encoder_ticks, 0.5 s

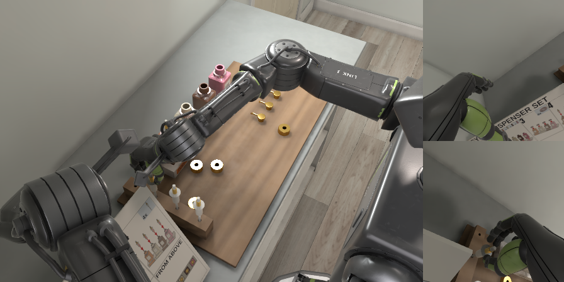R joints 94 -1 -92 78 58 -86 87, 541 93 158, -1 0 -100, 99 -12 -1, 22, tips 16 28 124, 24 66 125, 6 65 125, -10 40 66, -22 39 60. L joints -12 126 35 95 112 -70 25, 467 356 411, 0 0 -100, -100 0 0, 96, tips 15 12 123, 21 -106 124, 4 -106 125, -13 -107 122, -28 -104 102. Torso joints 440. Base. Camera 158 455 920, 32 -54 -78, -86 -51 -1
3118,2038,1000,2932,2704,1067,3038,22,16,28,124,24,66,125,6,65,125,-10,40,66,-22,39,60,1912,3480,2446,3124,3327,1253,2336,96,15,12,123,21,-106,124,4,-106,125,-13,-107,122,-28,-104,102,440,0,0,2048

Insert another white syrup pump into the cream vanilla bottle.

3114,2038,998,2934,2700,1069,3042,8,15,35,124,24,58,125,6,57,125,-10,40,67,-21,39,60,1912,3480,2446,3124,3327,1253,2336,96,15,12,123,21,-106,124,4,-106,125,-13,-107,122,-28,-104,102,440,0,0,2048
